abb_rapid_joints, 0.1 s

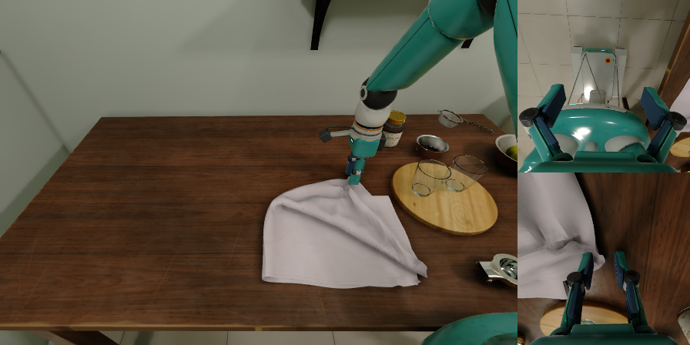R joints 83 25 102 -4 35 -76, 112 -630 21, 0 4 -100, -7 -100 -4, 29. L joints -37 36 91 -17 67 46, 437 -36 232, 0 0 -100, 0 -100 0, 96. Torso joints 503. Camera 357 -134 506, 1 -72 -69, -100 0 -1
T_ROB_R: MoveAbsJ [83.0,25.0,102.2,-3.6,35.4,-76.5], vmax, fine, tool0;
T_ROB_R: g_MoveTo 28.6;
T_ROB_L: MoveAbsJ [-37.4,35.7,90.7,-17.2,67.1,46.0], vmax, fine, tool0;
T_ROB_L: g_MoveTo 96.0;
Set_torso [503.2];

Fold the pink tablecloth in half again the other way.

T_ROB_R: MoveAbsJ [83.0,26.2,102.1,-3.7,34.4,-76.3], vmax, fine, tool0;
T_ROB_R: g_MoveTo 21.6;
T_ROB_L: MoveAbsJ [-37.5,35.8,90.6,-17.2,67.1,46.1], vmax, fine, tool0;
